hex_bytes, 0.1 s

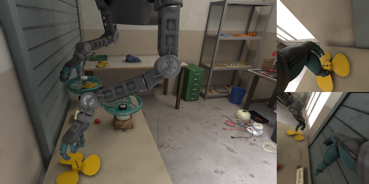R -378 335 887, -9 97 -25, -31 -26 -92, 96, tips 15 -12 123, 21 106 124, 4 106 125, -13 107 122. L -259 513 514, 0 100 1, 52 -1 85, 59, tips 15 -10 124, 24 -83 125, 6 -84 126, -10 -40 66. Base. Camera 608, 1 42 91, 100 -2 0

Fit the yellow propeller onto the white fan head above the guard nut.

8008008008008008000008008008008008008008008008008008008008017E2849800800800626800800800800800800800800800800800800800800800
